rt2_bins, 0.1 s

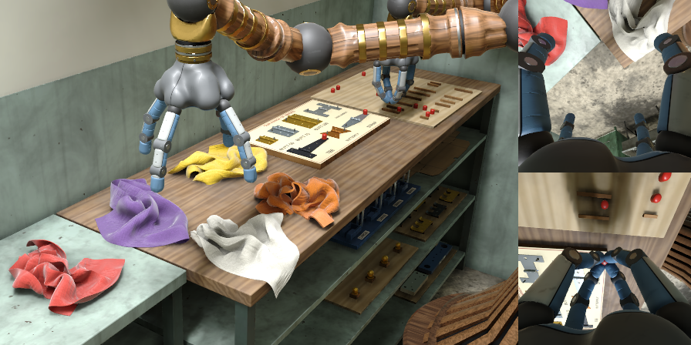R 500 -227 81, 0 0 -100, -69 73 0, 7, tips 0 -14 178, 13 -1 178, 1 13 178, -13 0 178. L 520 799 259, 0 0 -100, 0 -100 0, 195, tips 0 110 179, 110 0 179, 0 -110 179, -110 0 179. Base. Camera -95 1694 746, 43 -79 -43, -87 -49 2

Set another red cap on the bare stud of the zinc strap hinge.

0 137 145 128 128 128 128 255 128 128 128 128 128 128 128 128 128 128 128 128 128 128 128 128 128 128 0 128 128 128 128 128 128 128 128 128 128 128 128 128 128 128
